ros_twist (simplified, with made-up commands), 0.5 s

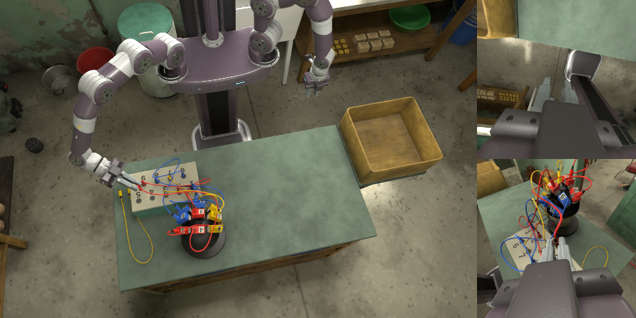R 477 -399 251, 50 72 -48, 84 -53 9, 11. L 212 368 251, 0 -1 -100, -1 -100 1, 26. Base. Camera 969 -120 1446, -40 9 -91, 21 98 1

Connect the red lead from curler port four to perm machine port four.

right_twist: {linear: {x: 0.006, y: 0.023, z: -0.132}, angular: {x: -0.01, y: 0.17, z: 0.28}}
right_gripper: {position: 0.000}
left_twist: {linear: {x: 0.001, y: 0.000, z: 0.000}, angular: {x: 0.00, y: 0.00, z: 0.00}}
left_gripper: {position: 0.026}
cmd_vel: {linear: {x: 0.000, y: 0.000}, angular: {z: 0.000}}
